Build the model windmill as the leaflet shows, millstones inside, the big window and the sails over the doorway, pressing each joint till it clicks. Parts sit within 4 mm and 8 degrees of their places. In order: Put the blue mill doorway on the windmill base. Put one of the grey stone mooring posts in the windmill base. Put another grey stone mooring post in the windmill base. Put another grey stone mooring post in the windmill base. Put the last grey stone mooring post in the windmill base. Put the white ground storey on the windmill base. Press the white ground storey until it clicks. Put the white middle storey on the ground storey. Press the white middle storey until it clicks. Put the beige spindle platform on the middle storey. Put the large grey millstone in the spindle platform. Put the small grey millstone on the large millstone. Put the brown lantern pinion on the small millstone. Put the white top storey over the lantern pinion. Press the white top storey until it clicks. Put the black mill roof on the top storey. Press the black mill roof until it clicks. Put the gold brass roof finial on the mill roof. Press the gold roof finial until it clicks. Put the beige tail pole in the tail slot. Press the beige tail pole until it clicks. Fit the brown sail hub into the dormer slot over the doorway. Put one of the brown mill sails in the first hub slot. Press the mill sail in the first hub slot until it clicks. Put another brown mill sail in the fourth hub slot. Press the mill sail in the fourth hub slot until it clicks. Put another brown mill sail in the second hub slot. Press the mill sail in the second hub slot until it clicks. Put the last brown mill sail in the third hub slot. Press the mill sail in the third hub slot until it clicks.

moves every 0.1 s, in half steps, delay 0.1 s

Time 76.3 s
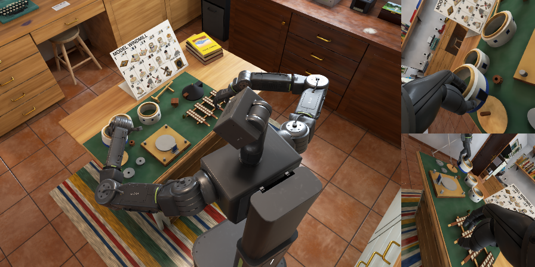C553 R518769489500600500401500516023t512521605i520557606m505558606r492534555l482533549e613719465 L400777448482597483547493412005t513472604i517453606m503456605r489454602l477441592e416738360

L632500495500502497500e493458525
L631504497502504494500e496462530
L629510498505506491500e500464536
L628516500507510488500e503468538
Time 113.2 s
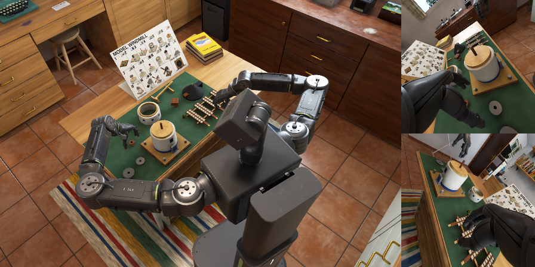C553 R518769489500600500401500516023t512521605i520557606m505558606r492534555l482533549e613719465 L413767438504599486456489411072t512503605i520418606m505419606r492466556l482467550e409715351

L463596422508528499500
L485608432513530503500
L499610443517530504500
L508592461519524505500
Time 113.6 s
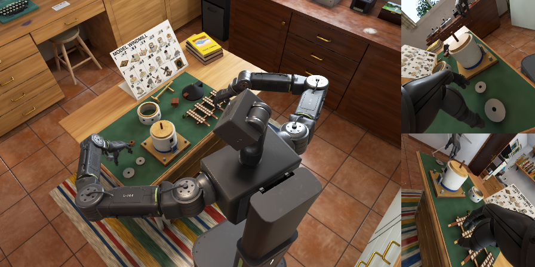C553 R518769489500600500401500516023t512521605i520557606m505558606r492534555l482533549e613719465 L404783425503599490441493419072t512503605i520418606m505419606r492466556l482467550e409721344

L509566476516518505500
L506536489512512504500
L504516495
L502504497502502501500
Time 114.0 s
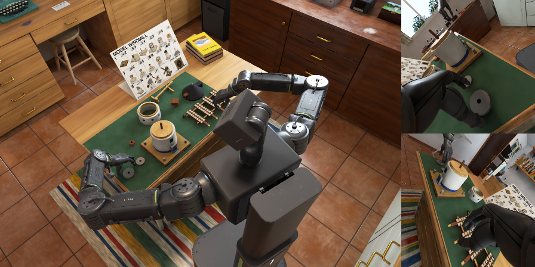C553 R518769489500600500401500516023t512521605i520557606m505558606r492534555l482533549e613719465 L405796420500600499432499427072t512503605i520418606m505419606r492466556l482467550e410726340

hold
L501498498
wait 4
L503498500
hold
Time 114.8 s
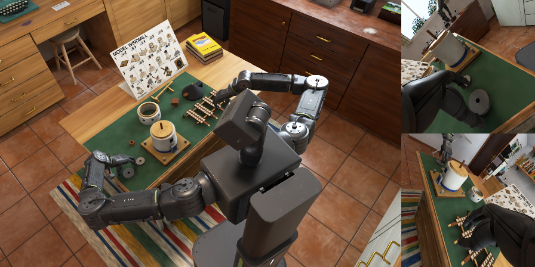C553 R518769489500600500401500516023t512521605i520557606m505558606r492534555l482533549e613719465 L405797420500600500431500427072t512503605i520418606m505419606r492466556l482467550e410727340

hold
L503498500
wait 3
L503514500501500498500
L506530499505500497500t500499500i500501500m500502500
L506540499t500497500i500504500m500504500
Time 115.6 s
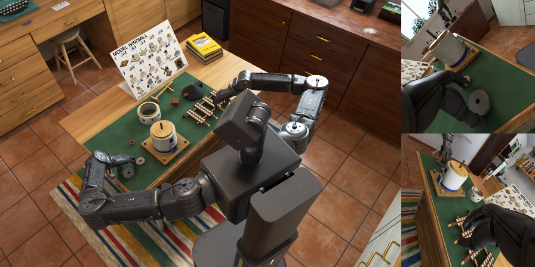C553 R518769489500600500401500516023t512521605i520557606m505558606r492534555l482533549e613719465 L406798420500600500431500427072t512503605i520418606m505419606r492466556l482467550e411727340

L503538500m500504500
L503526500t500497500i500503500m500504500e502508514
Lt500498500i500503500m500505500
Lt500497500i500503500m500505500
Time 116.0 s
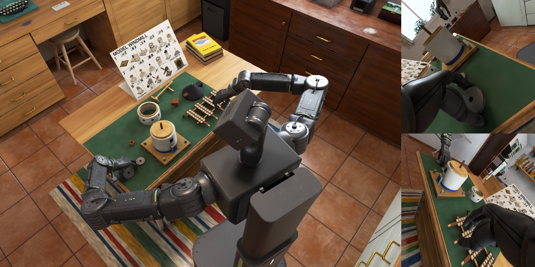C553 R518769489500600500401500516023t512521605i520557606m505558606r492534555l482533549e613719465 L406804420501600502431502427064t513500605i520422606m505424606r492466556l482467550e411730341

Li500503500m500505500
Li500503500m500505500
Lt500497500i500503500m500505500
Lt500496500i500503500m500505500
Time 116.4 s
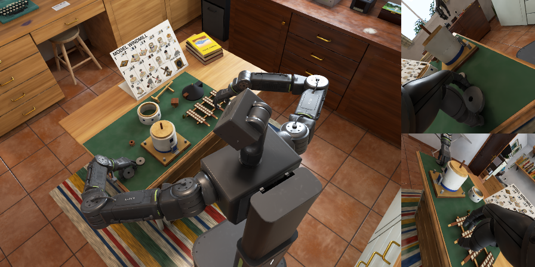C553 R518769489500600500401500516023t512521605i520557606m505558606r492534555l482533549e613719465 L406804420501600502431502427059t512500605i520426606m505430606r492466556l482467550e411729342

Li500503500m500506500
Lt500496500i500503500m500506500
Lt500498500i500504500m500501500
Lt500501500i500504500m500500499
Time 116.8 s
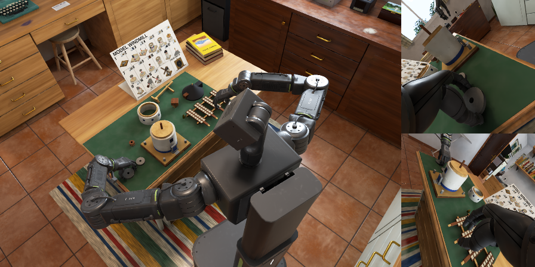C553 R518769489500600500401500516023t512521605i520557606m505558606r492534555l482533549e613719465 L406804420501600502431502427054t512498605i520430606m505433606r492466556l482467550e411729342

Li500504500
L501488498i500505500
L501464498t500499500i500501500
L506434502501500498500t501493500i500501499m500503499r500500499
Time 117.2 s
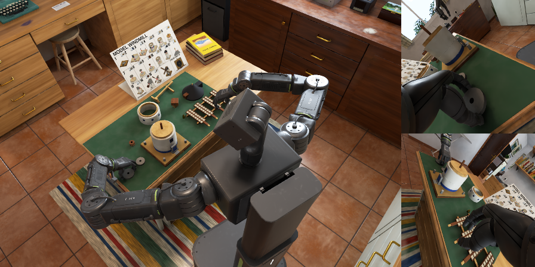C553 R518769489500600500401500516023t512521605i520557606m505558606r492534555l482533549e613719465 L406803420501600502431502427053t512499605i520434606m505433605r492466556l482467550e411729342

L514410511502500497500t501487500i499503499m500505499r500500498l501500498
L530398524504502495500t501486500i499506499m500506499r500500497
L544396538505502494500t500489499i500507499m500507499
L557402548t499499500i501503501m500502501r500500502l500501502
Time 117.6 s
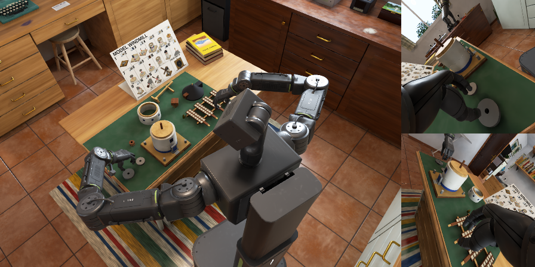C553 R518769489500600500401500516023t512521605i520557606m505558606r492534555l482533549e613719465 L409788423503600504431504428035t513486605i519438605m505439604r492466553l482467548e410725339

L565408557502502497500t499497500i501503501m500503501e495472529
L571412562502502497500t499497500i500503500m500503501l500500502
L573416566t500495500i500506500m500504501
L574422567t500495500i500505500m500504500
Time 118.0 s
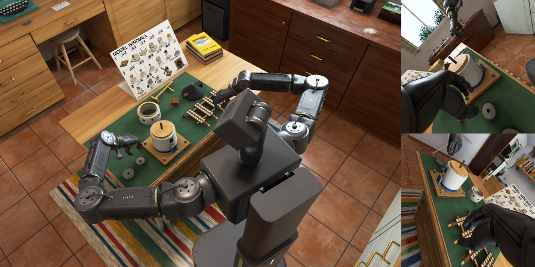C553 R518769489500600500401500516023t512521605i520557606m505558606r492534555l482533549e613719465 L420773433505600505430507428027t512482604i520443605m505443605r492467556l482467550e409720342

L575426570t500496500i500504500m500505500
L578430572t500496500i500505500m500505500
L580434576500498500500t500495500i500505500m500505500e509474579
L580444579500498503500i500505500m500505500e514472588
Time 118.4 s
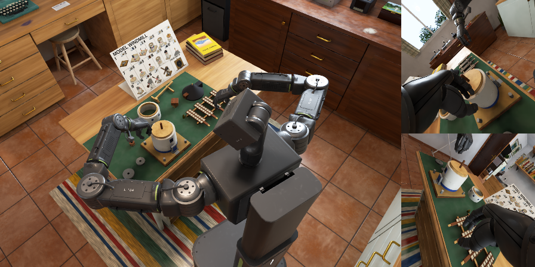C553 R518769489500600500401500516023t512521605i520557606m505558606r492534555l482533549e613719465 L433760445505600505430507429016t513477604i520449605m505448605r492466556l482467550e410717353

L579458581498498503500t500495500i500506500m500505500e521474596
L566482571496498505500t500495500i500505500m500505500e522482584
L548508551496498505500t500495500i500506500m500505500
L529518528t500495500m500505500
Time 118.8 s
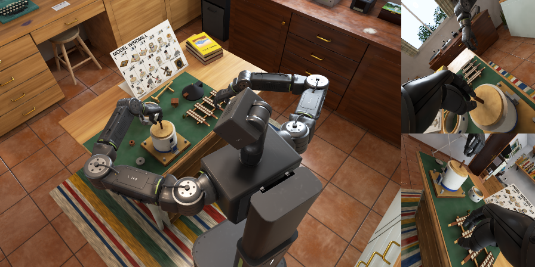C553 R519769489500600500401500516023t512521605i520557606m505558606r492534555l482533549e613719465 L446754459503600503431504428004t513471605i520455606m505455605r492466556l482467550e413712368

L513516510500500503500t500495500
L504506501t500495500
Lt500497500
L501500498500500500500t500494498i499503499m500503498r500500499l500500499
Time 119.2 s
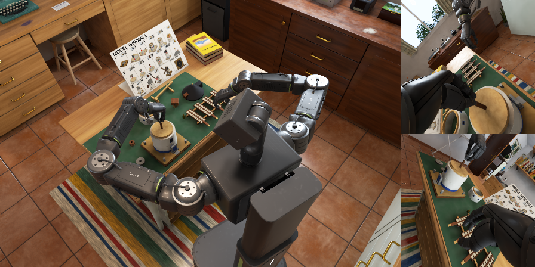C553 R519769489500600500401500516023t512521605i520557606m505558606r492534555l482533549e613719465 L448757461501600502431502427000t513467605i520458605m505458606r492466556l482467550e414713372

Lt500492497r500500498l500500498
Lt500494498r500500497
Lt500497499i499502499m499502499l500500498
Lr500500498l500500498
Lt500496499r499499499
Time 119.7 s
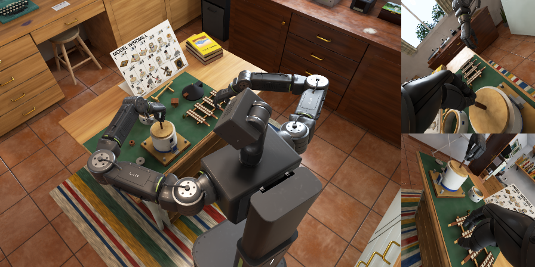C553 R519769489500600500401500516023t512521605i520557606m505558606r492534555l482533549e613719465 L448757461501600502431502427000t513465604i520459605m506459605r492466553l482467548e414713372

Lm500502499r499499499l500499499
Lr500499499
hold
hold
L501498496
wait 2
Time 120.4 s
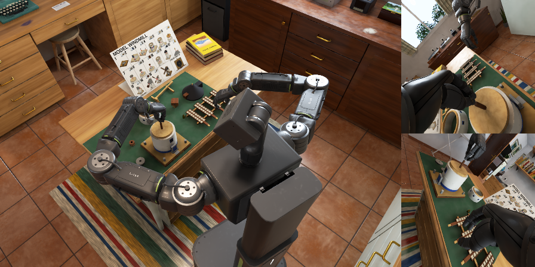C553 R519769489500600500401500516023t512521605i520557606m505558606r492534555l482533549e613719465 L448757461501600502431502427000t513465605i520458605m505459605r492465551l482466546e414713372

L500500497
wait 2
L500498497
L500494497m500501499
L500480497t500506501i501492502m501492502r500500501
L500462497t500524502i502476503m501473503r500500502l500501502
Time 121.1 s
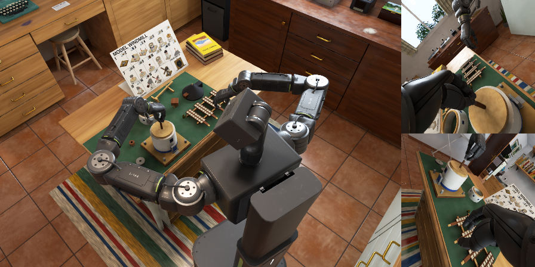C553 R519769489500600500401500516023t512521605i520557606m505558606r492534555l482533549e613719465 L448757461501600502431502427000t513465605i520458605m505458605r492465551l482466546e414713372

L500452497t500536500i501467501m501465501l500501503
L500452497t500531499i499473499m499474499r500500502
L501468498i498481497m499483497
Lr500500502l501500501
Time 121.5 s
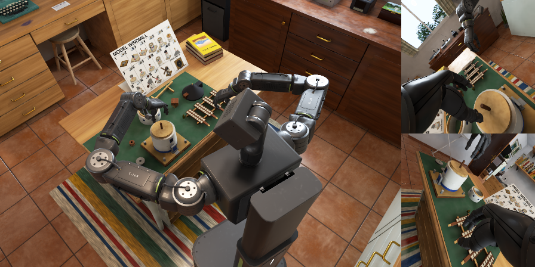C553 R519769489500600500401500516023t512521605i520557606m505558606r492534555l482533549e613719465 L448749461501600502431502427062t513499605i521425607m506424607r492465554l482467549e414710372

hold
Lr500501501
hold
L501498496
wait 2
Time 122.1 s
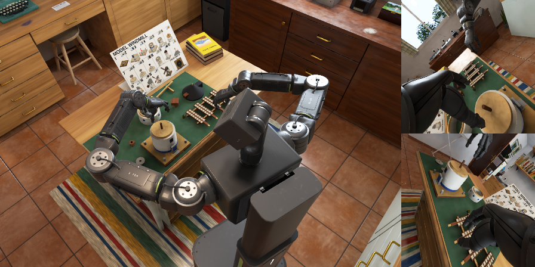C553 R519769489500600500401500516023t512521605i520557606m505558606r492534555l482533549e613719465 L448748461501600502431502427073t512503605i520418605m505418605r492466555l483467550e414709372

hold
L476498486500496500500
L451496471500490500500
L419496454500482500500e482496442
L399494440498476499500e480496425
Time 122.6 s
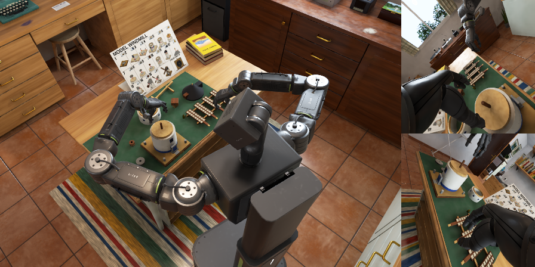C553 R519769489500600500401500516023t512521605i520557606m505558606r492534555l482533549e613719465 L445748459501600502433502426073t512503605i520418605m505418605r492466555l483467550e413710369

L384494433498470499500e482494419
L380494435497466500500
L379494440498464503500
L384492446498462503500
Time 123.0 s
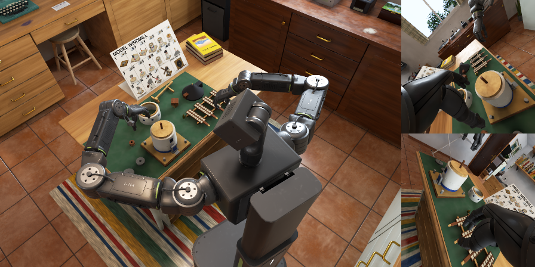C553 R518769489500600500401500516023t512521605i520557606m505558606r492534555l482533549e613720465 L426747449502600502446502416073t512503605i520418605m505418605r492466555l483467550e410709356

L402494453498466503500
L427496463496474502500
L457498476499484502500
L482498491499492502500
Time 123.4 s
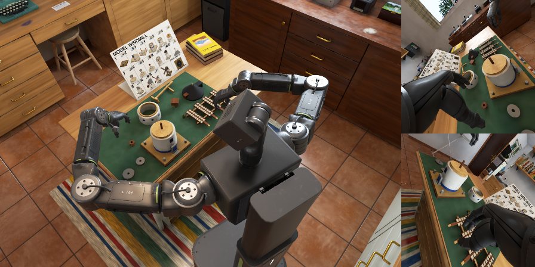C553 R518769489500600500401500516023t512521605i520557606m505558606r492534555l482533549e613720465 L408746441500600500464501407073t512503605i520418605m505418605r492466555l483467550e409709347

hold
hold
hold
hold
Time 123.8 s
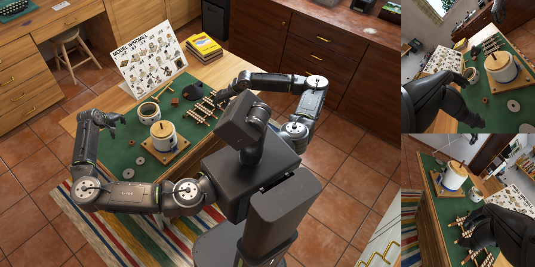C553 R518769489500600500401500516023t512521605i520557606m505558606r492534555l482533549e613720465 L405746440500600500467500406073t512503605i520418605m505418605r492466555l483467550e409709346

hold
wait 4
L502522488500508500500
L499548479500518500500
L493578467500526500500e500526487
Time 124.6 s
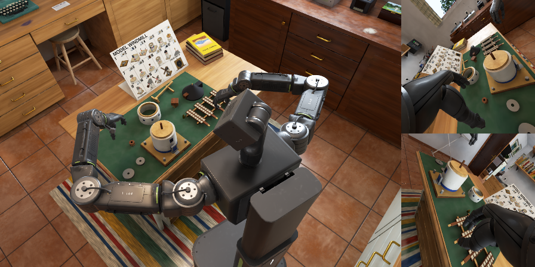C553 R519769489500600500401500516023t512521605i520557606m505558606r492534555l482533549e613720465 L405748439500600500465500406073t512503605i520418605m505418605r492466555l483467550e409709346

L487598459500532500500e501532486
L485612452500534500500e502536484
L488618447500532500500e502536488
L494618447500530500500
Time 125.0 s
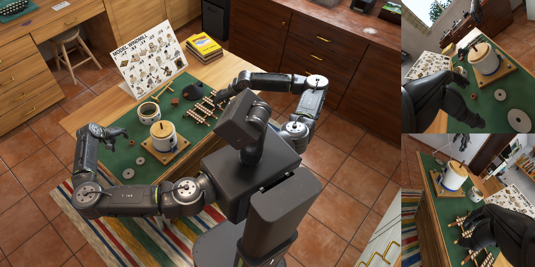C553 R518769489500600500401500516023t512521605i520557606m505558606r492534555l482533549e613719465 L403765432500600500448500415073t512503605i520418605m505418605r492466555l483467550e409714343

L500616446500526500500
L508614448500522500500
L515608453500518500500
L518590461500514500500
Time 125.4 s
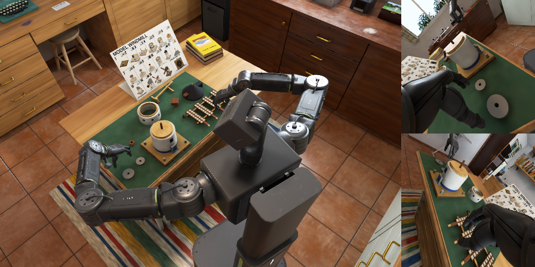C553 R518769489500600500401500516023t512521605i520557606m505558606r492534555l482533549e613719465 L403786424500600500436500424073t513503605i520418605m505418605r492466555l483467550e410721341

L517566472500510500500
L512538484
hold
hold
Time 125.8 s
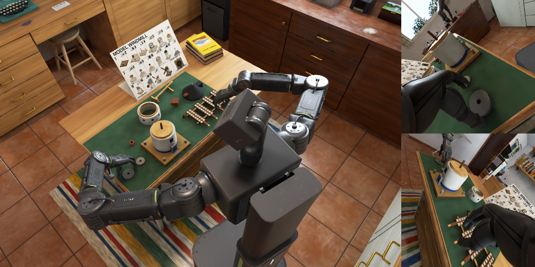C553 R518769489500600500401500516023t512521605i520557606m505558606r492534555l482533549e613719465 L405797419500600500431500427073t513503605i520418605m505418605r492466555l483467550e410726339

hold
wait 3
L501514498502500501500
L502528497503500500500t500498500i500503500m500503500
L502538497503500500500t500496500i500505500m500505500
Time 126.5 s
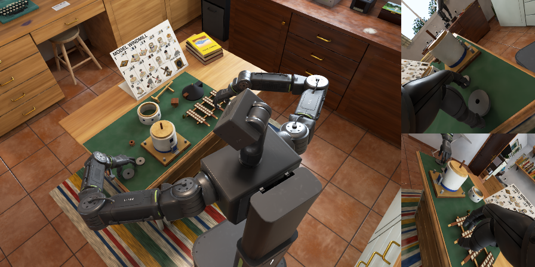C553 R518769489500600500401500516023t512521605i520557606m505558606r492534555l482533549e613719465 L405798419500600500431500427072t513503605i520418605m505418605r492466555l483467550e410726339

L502536497503500500500i500505500m500505500
L503524500t500497500i500505500m500505500
L503512500t500497500i500506500m500505500
Lt500497500i500505500m500505500
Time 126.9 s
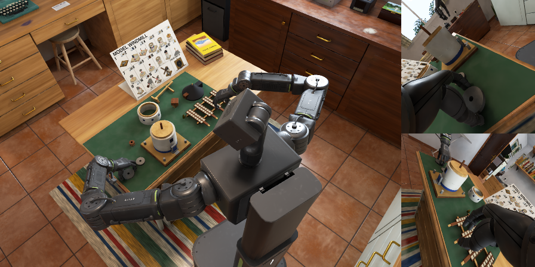C553 R518769489500600500401500516023t512521605i520557606m505558606r492534555l482533549e613719465 L406804419501600502431502427062t513499605i520425605m505425605r492466555l483467550e411729340

Lt500497500i500505500m500505500
Lt500496500i500505500m500505500
Li500505500m500505500
Lt500496500i500505500m500505500
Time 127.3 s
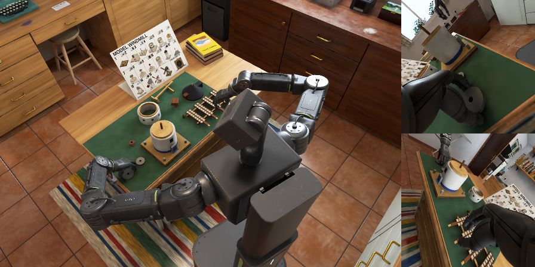C553 R518769489500600500401500516023t512521605i520557606m505558606r492534555l482533549e613719465 L406804419500600502431501427054t512498605i520431605m505431605r492466555l483467550e411729341

Lt500496500i500505500m500505500
Lt500498500i500501500m500501500
Lt500492501i500502500m500502500r500500499l500500499
Lt501487500i499504499m500504499r500500497l500500498
Lt501486500
L501486498i499505500m500505499l500500498
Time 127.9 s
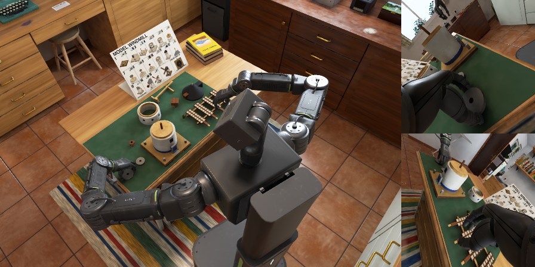C553 R518769489500600500401500516023t512521605i520557606m505558606r492534555l482533549e613719465 L406804419500600502431501427051t512497605i520434605m505433605r492466554l482467549e411729341

L503464500i500506500r500500498l501500498e497482495
L508434503501500498500m500506499r500500498e494468488
L517408511505502497500r500500498l500500498
L531396522507502495500
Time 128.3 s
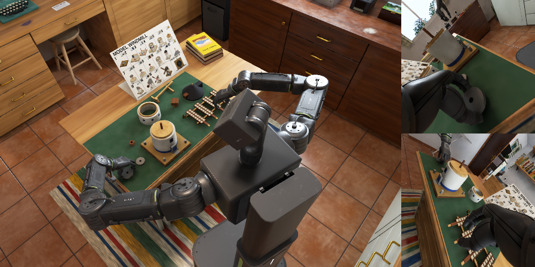C553 R518769489500600500401500516023t512521605i520557606m505558606r492534555l482533549e613719465 L406799419501600502431502427050t513496605i520434606m505433605r492466551l483467547e411727339

L547396537r499500498l500500498
L558402552504502495500
L567408561
L571412565r500499499l500499499
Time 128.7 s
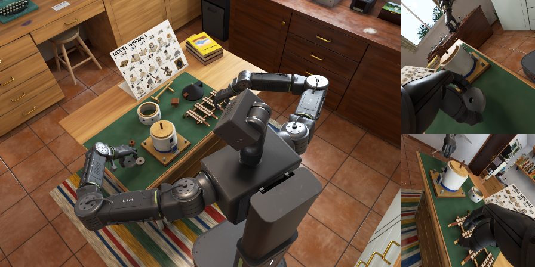C553 R518769489500600500401500516023t512521605i520557606m505558606r492534555l482533549e613719465 L413782425503600505431505428050t513496605i520434606m505433605r492467549l482467544e410721338

L573416566501500498500e496476553
L575420570e498476560
L577426574e501474570
L578432575r500499499l500499499e504476575
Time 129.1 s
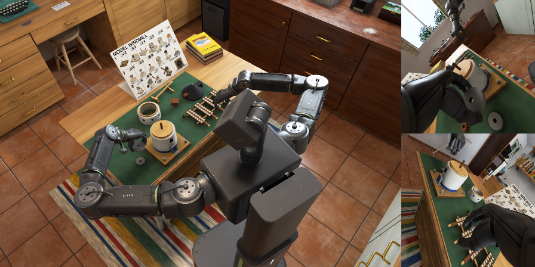C553 R518769489500600500401500516023t512521605i520557606m505558606r492534555l482533549e613719465 L425767437504600505431506428050t513496605i520434606m505433605r492466548l482466544e409718346

L580436579e508472583
L579444581499500502500e513474590
L578458582498498503500
L568480572496498505500
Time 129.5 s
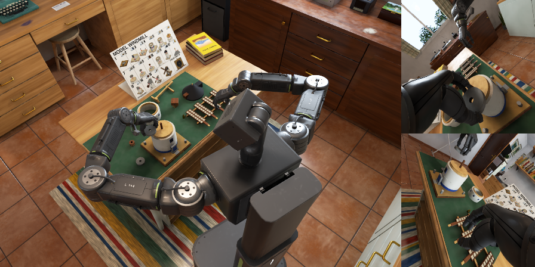C553 R518769489500600500401500516023t512521605i520557606m505558606r492534555l482533549e613720465 L438757450504600505430506428050t513496605i520434606m505433605r492465548l482465543e411713360

L548506551496498505500r500499499
L529520528
hold
hold
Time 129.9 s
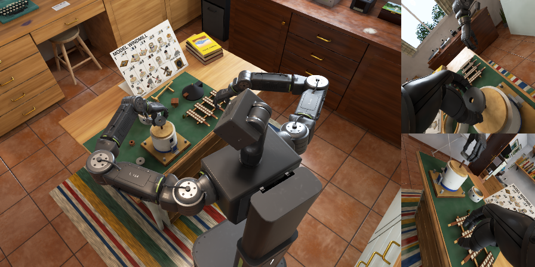C553 R519769489500600500401500516023t512521605i520557606m505558606r492534555l482533549e613720465 L448756461501600502431502428050t513496605i520434606m505433605r492464547l482465543e414712372

hold
hold
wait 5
L500498497499500502500
hold
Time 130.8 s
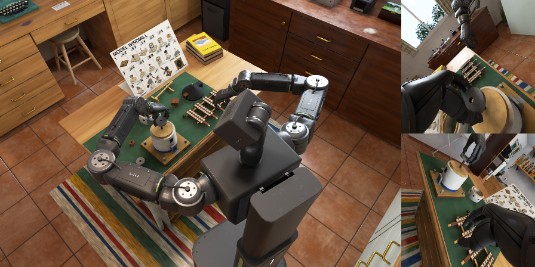C553 R519769489500600500401500516023t512521605i520557606m505558606r492534555l482533549e613720465 L448757461501600502431502428050t513496605i520434606m505433605r492464547l482465543e414712372

hold
hold
L497506498501500498500
L494512498501500496500
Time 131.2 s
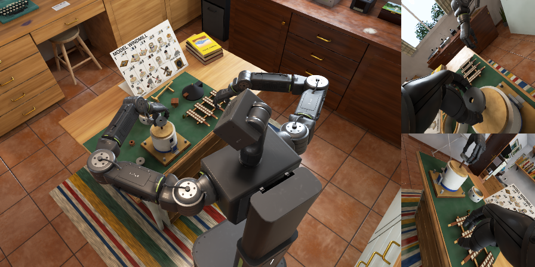C553 R519769489500600500401500516023t512521605i520557606m505558606r492534555l482533549e613720465 L448757461500600502431501428050t513496605i520434606m505433605r492464547l482465543e414712372

L494516498501500496500
L497520498
L500530497
L501542496
